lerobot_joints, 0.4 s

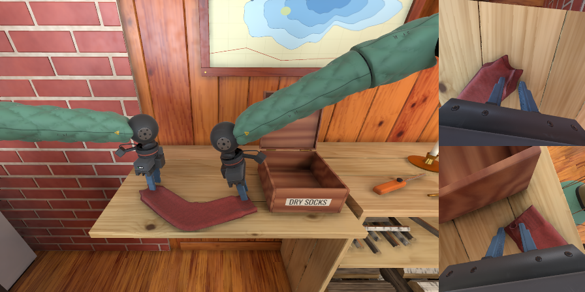R joints 125 26 -129 122 -71 75 1, 604 -102 7, -6 -31 -95, -98 20 0, 30. L joints 114 49 -116 120 -81 76 -35, 664 204 4, 0 0 -100, 98 -19 0, 30. Torso joints 550. Head -2 29. Camera 153 -1 435, 87 -4 -49, -4 -100 0
{"right_j1.pos": 125.2, "right_j2.pos": 25.9, "right_j3.pos": -128.7, "right_j4.pos": 121.6, "right_j5.pos": -71.2, "right_j6.pos": 75.4, "right_j7.pos": 0.6, "right_grip.pos": 28, "left_j1.pos": 113.6, "left_j2.pos": 49.2, "left_j3.pos": -116.4, "left_j4.pos": 119.8, "left_j5.pos": -80.8, "left_j6.pos": 75.5, "left_j7.pos": -34.9, "left_grip.pos": 27, "t1.pos": 549.9, "pan.pos": -2.3, "tilt.pos": 28.7}

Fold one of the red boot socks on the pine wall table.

{"right_j1.pos": 123.4, "right_j2.pos": 28.2, "right_j3.pos": -125.3, "right_j4.pos": 117.7, "right_j5.pos": -71.7, "right_j6.pos": 80.2, "right_j7.pos": -2.7, "right_grip.pos": 28, "left_j1.pos": 114.5, "left_j2.pos": 47.0, "left_j3.pos": -115.8, "left_j4.pos": 115.3, "left_j5.pos": -78.3, "left_j6.pos": 76.3, "left_j7.pos": -37.5, "left_grip.pos": 27, "t1.pos": 549.1, "pan.pos": -2.3, "tilt.pos": 28.7}
